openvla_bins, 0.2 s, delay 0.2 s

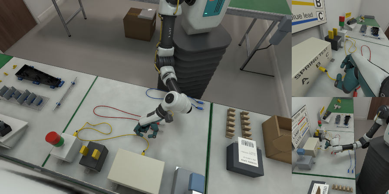R -2 187 727, -8 91 41, -99 -13 10, 10, tips 18 30 106, 18 65 107, 6 44 74, -10 40 65, -22 39 59. Base. Camera 1587, 0 -56 -83

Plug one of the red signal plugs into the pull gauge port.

129 113 139 120 102 87 26 128 128 128 128 128 128 128 128 128 128 128 128 128 128 128 128 128 128
